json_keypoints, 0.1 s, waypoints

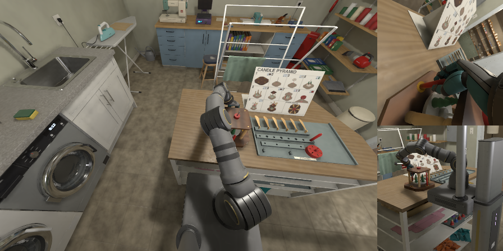R 585 -53 86, -16 -5 -99, 26 -97 1, 7, tips 12 30 104, 20 50 105, 5 48 105. Base. Camera 12 167 709, 58 6 -81, 11 -99 0
{"arm": {"points": [604.5, -46.4, 204.7, 582.0, -39.9, 86.2, 588.8, -65.7, 86.5], "thumb": [12.2, 29.8, 104.4], "index": [19.6, 50.3, 105.1], "middle": [5.1, 48.0, 105.1]}, "base": [0.0, 0.0, 0.000]}

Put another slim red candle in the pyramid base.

{"arm": {"points": [605.2, -46.3, 192.6, 583.0, -43.0, 74.3, 588.0, -62.4, 74.5], "thumb": [12.8, 38.2, 101.7], "index": [19.6, 47.3, 104.7], "middle": [4.8, 43.8, 104.0]}, "base": [0.0, 0.5, 0.000]}
